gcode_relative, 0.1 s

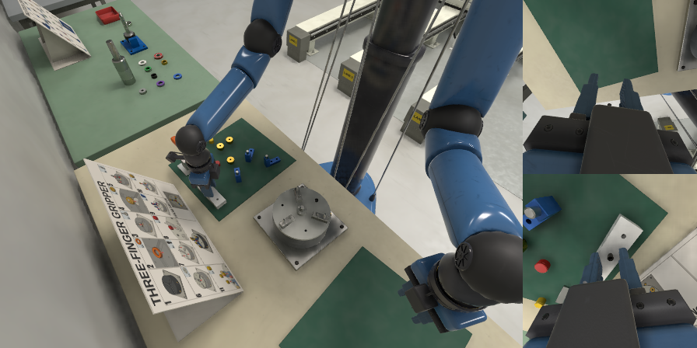R 555 -142 44, 0 1 -100, 77 64 0, 28. L 489 426 223, 0 0 -100, -48 -88 0, 35. Base. Camera 730 320 763, -37 -44 -82, -72 69 -5

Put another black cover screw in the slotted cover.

T1 G91 G1 X-0.1 Y0.0 Z-1.7
